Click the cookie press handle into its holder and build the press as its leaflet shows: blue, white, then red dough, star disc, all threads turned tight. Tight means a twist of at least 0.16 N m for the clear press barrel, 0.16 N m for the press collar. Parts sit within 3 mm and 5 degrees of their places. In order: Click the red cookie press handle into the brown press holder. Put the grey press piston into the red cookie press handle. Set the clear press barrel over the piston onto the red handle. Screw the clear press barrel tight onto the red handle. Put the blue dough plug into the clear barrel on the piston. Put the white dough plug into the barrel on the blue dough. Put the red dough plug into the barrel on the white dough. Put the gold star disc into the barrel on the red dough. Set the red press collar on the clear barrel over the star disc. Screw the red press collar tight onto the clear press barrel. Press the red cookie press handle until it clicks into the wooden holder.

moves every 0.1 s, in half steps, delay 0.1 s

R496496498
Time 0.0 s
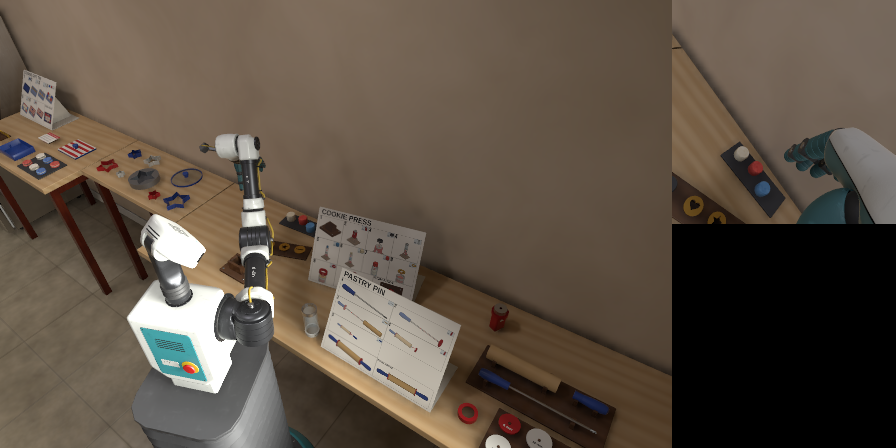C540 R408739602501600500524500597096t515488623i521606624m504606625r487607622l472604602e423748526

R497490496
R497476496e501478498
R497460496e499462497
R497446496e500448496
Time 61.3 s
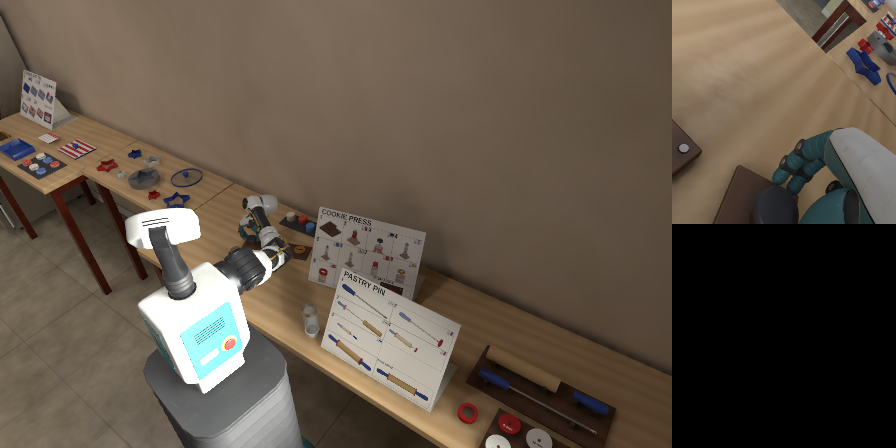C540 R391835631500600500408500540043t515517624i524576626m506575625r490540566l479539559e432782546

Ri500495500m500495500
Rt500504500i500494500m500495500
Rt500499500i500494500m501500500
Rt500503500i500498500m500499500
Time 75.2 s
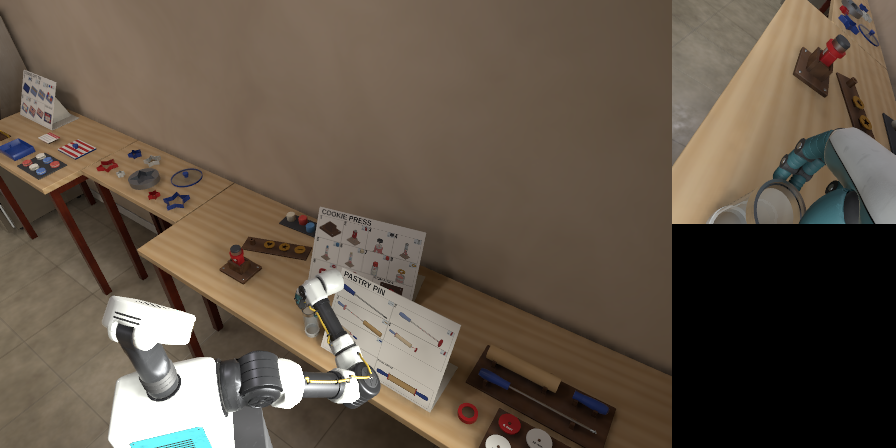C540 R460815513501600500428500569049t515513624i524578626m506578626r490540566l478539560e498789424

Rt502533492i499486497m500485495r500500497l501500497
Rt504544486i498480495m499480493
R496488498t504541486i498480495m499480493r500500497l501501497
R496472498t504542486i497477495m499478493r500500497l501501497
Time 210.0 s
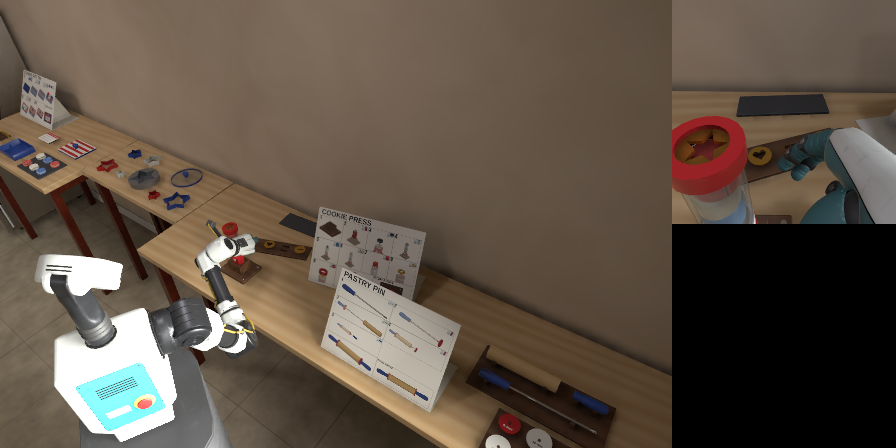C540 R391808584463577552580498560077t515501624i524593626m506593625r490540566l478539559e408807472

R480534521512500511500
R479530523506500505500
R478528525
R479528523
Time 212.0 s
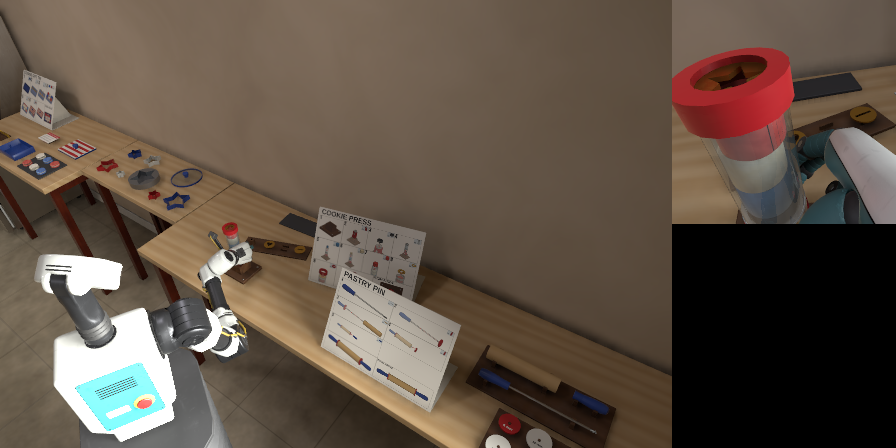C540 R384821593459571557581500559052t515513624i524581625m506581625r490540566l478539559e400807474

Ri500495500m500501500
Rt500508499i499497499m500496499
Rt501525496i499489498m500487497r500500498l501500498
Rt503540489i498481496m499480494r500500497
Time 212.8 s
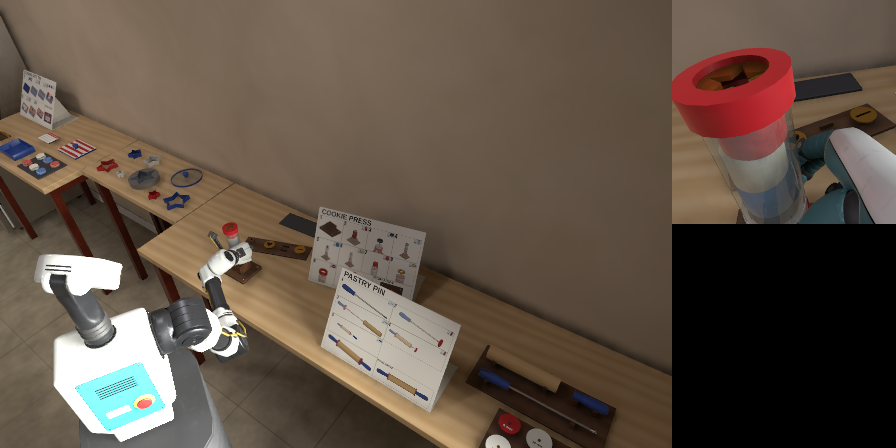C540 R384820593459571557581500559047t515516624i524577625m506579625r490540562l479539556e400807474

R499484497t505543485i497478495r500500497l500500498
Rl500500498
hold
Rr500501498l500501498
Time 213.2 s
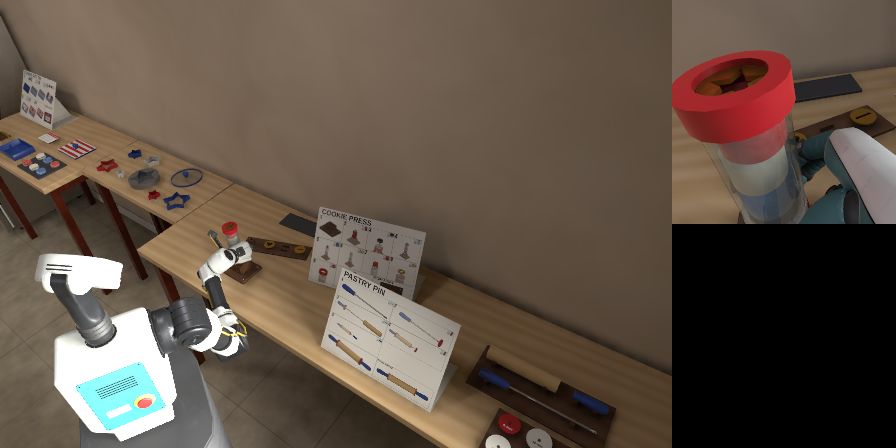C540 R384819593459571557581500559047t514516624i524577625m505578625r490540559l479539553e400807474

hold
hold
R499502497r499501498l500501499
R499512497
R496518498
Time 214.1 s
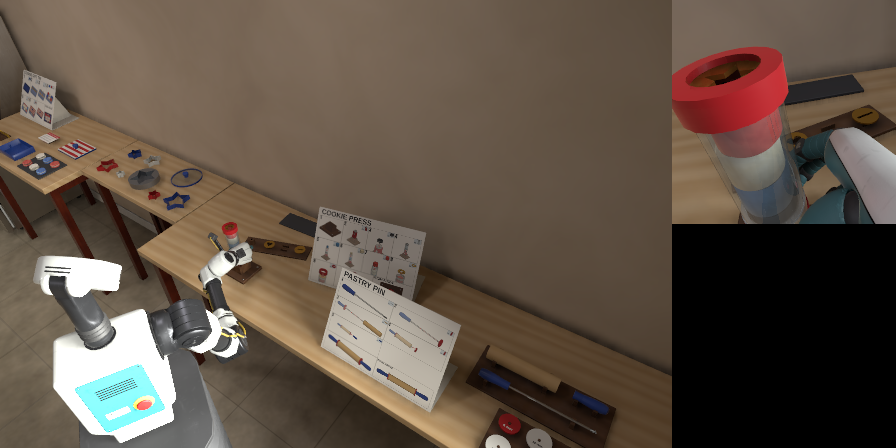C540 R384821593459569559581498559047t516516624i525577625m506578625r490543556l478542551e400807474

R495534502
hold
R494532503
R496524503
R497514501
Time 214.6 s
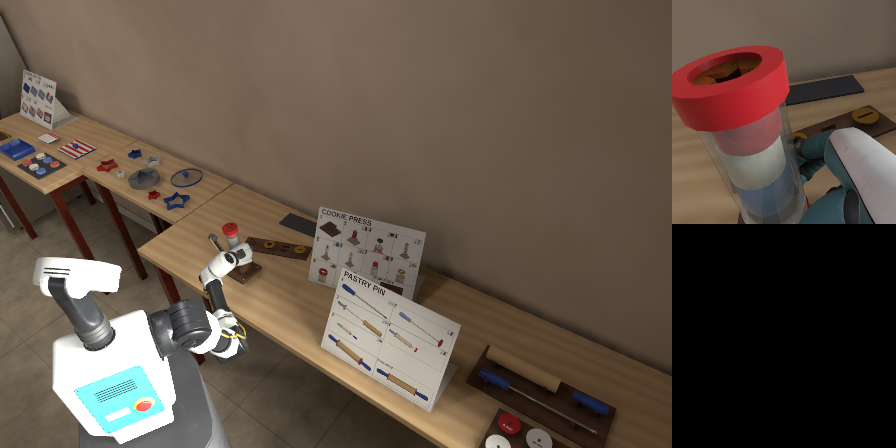C540 R384821593458569559581498559047t516516624i525577625m506578625r490543556l478542551e400807474

R498504499
R497496496
R498490495
R497486496
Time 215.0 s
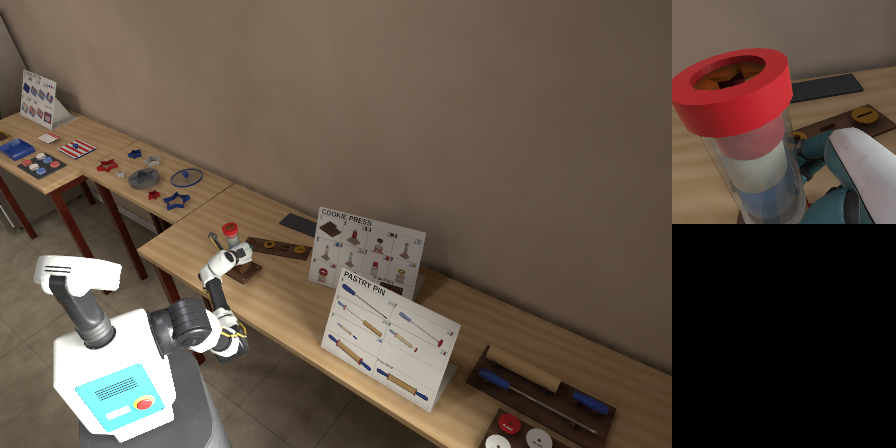C540 R384821593458570558581499559047t515516624i524577625m506579625r490543556l478542551e400807474

R497486496
hold
hold
R500494496
R500500496t505534491i499484497m500483495
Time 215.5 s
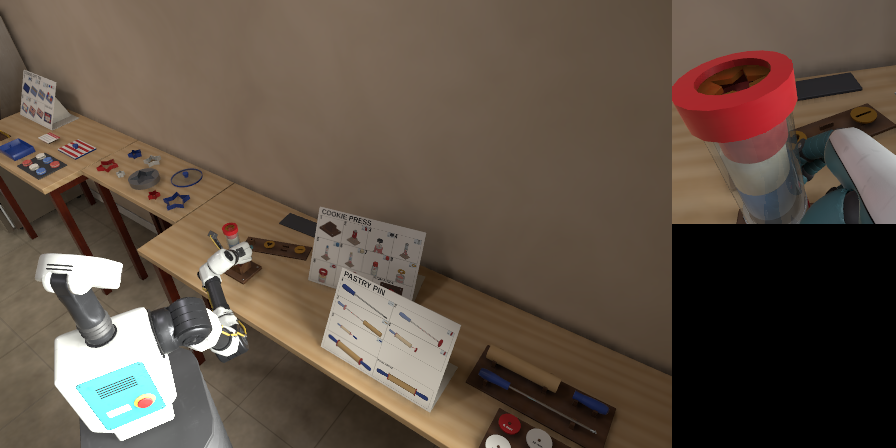C540 R384820593459571557581500559047t514516624i524577625m505579625r490543556l478542551e400807474

Rt502512498i500494499m500494499
R500500496t500499500i500501500m500501500
Rt499497500i499503500m500503500
Rt499495500i499505500m500505500
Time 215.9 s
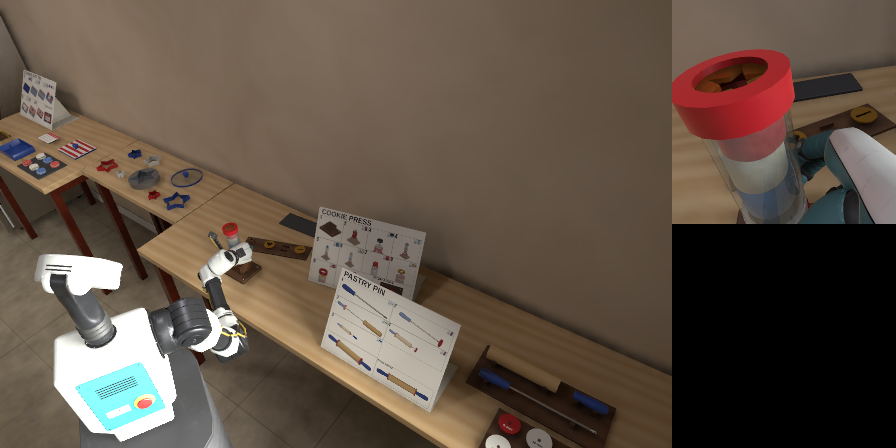C540 R384821593459570558581499559050t514514624i524579625m505580625r490543556l478542551e400807474

Rt500483499i499517500m500517500r500498504l500498504
Ri500517500m501514500r500499504l500499503
Rt501491500i500508500m501507500r500498507l501498506
R500494496m501499500l501499502
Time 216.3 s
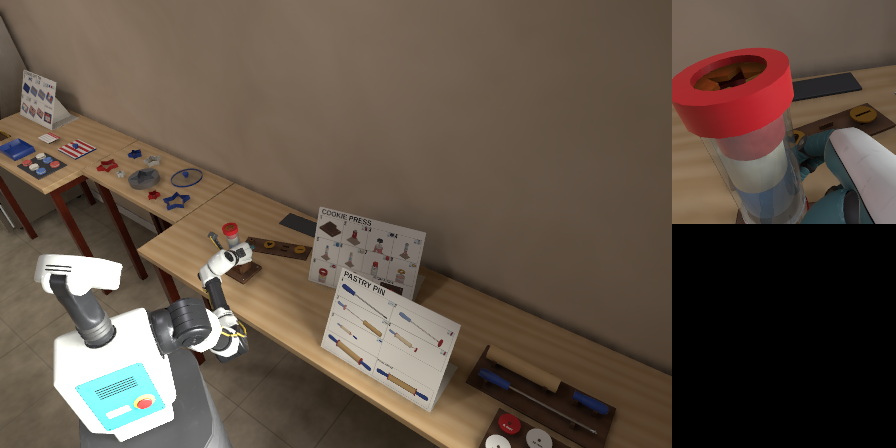C540 R384821593459571557581500559081t514499624i524595626m506595626r490542559l478541554e400807474

R507484488t501502501r500500504l500500502
R515470476r500500502l500500502
R522458466r500500502
R529450459502500501500t500501500
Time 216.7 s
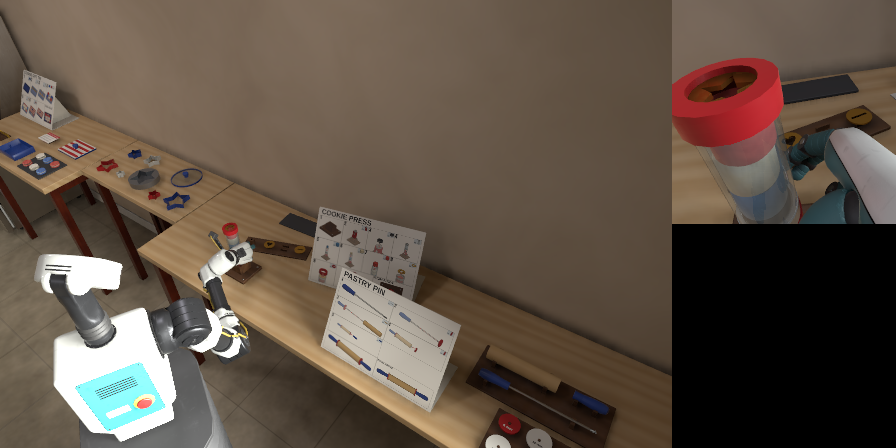C540 R386817590459571557581500559078t515500625i524593626m506593626r490541564l478540557e404808472

R539458448504500505500r500500502l500500502
R549472437509500509500
R550492434511502513500
R548504439513502514500l501499501
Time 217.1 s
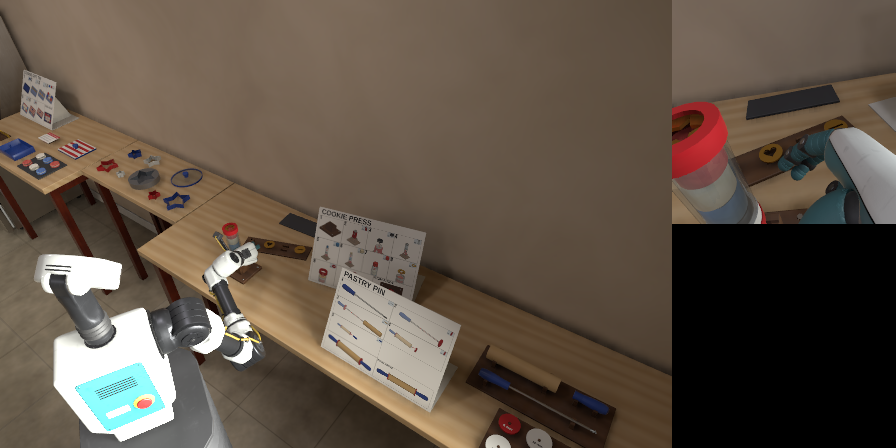C540 R395811579456566561581501558077t515501625i524593626m506593626r490541566l478540559e422807462

R539512451513500514500
R528510465511500510500
R513506480506500505500
hold
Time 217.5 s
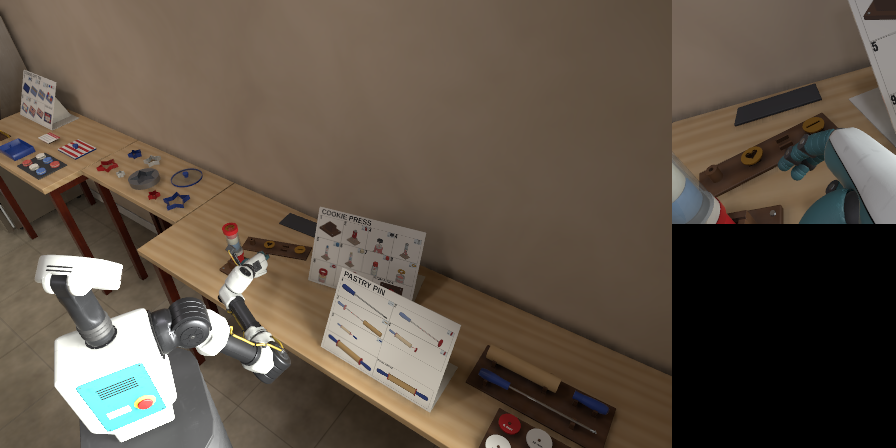C540 R402813570452557566582503558077t515501625i524593626m506593626r490541566l479539560e437803452

hold
hold
hold
hold
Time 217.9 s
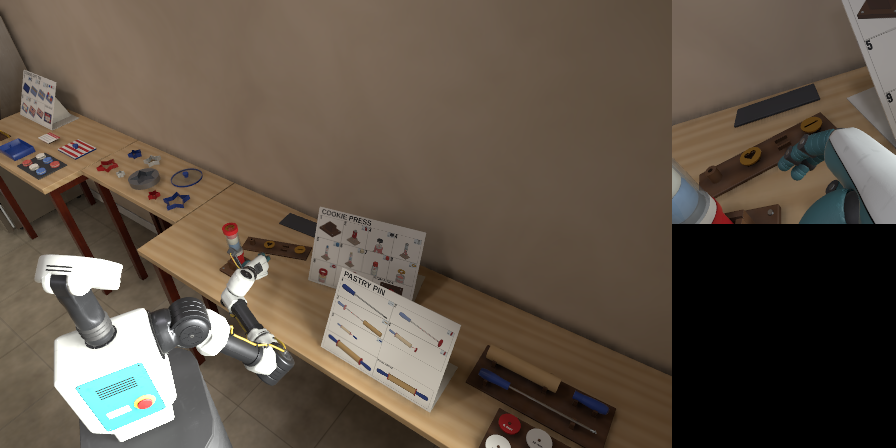C540 R402813570451557566582503558077t515501625i524593626m506593626r490541566l479539560e437803452

hold
R497498501
R497500501
hold
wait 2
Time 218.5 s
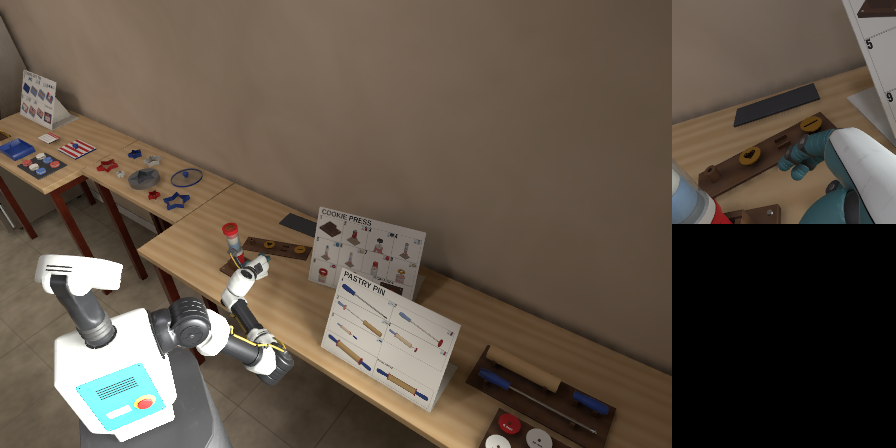C540 R402813570451557566582503558077t515501625i524593626m506593626r490541566l479539560e437803452

hold
hold
hold
hold
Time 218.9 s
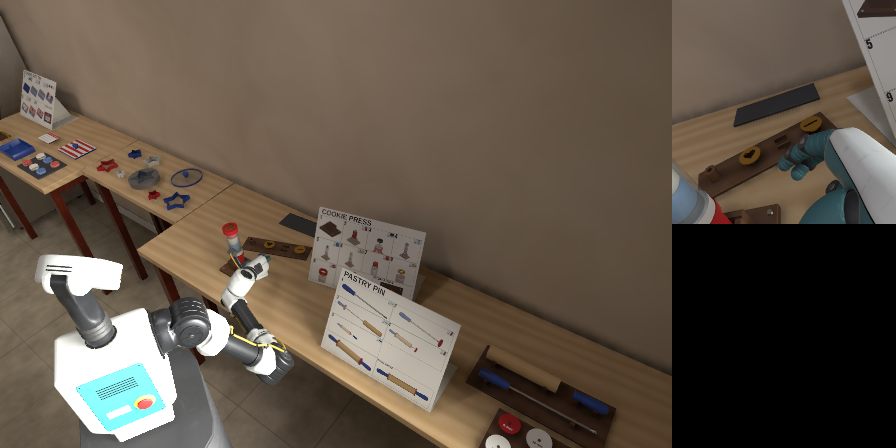C540 R402813570451557566582503558077t515501625i524593626m506593626r490541566l479539560e437803452

hold
hold
hold
hold
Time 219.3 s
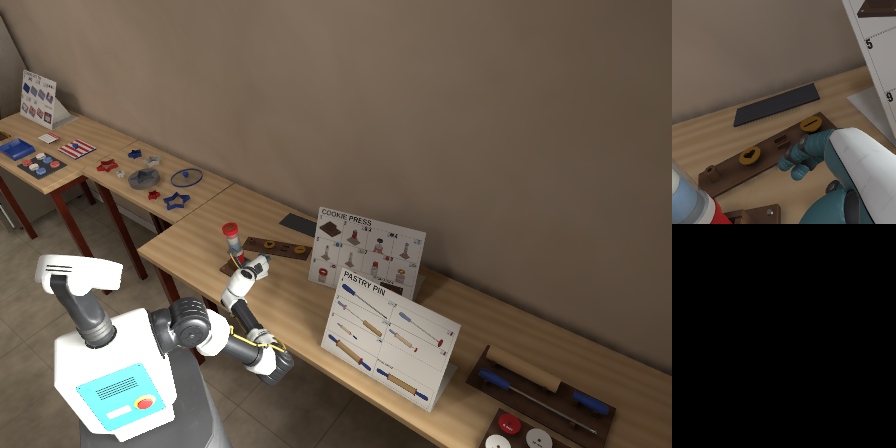C540 R402813570451557566582503558077t515501625i524593626m506593626r490541566l479539560e437803452

done
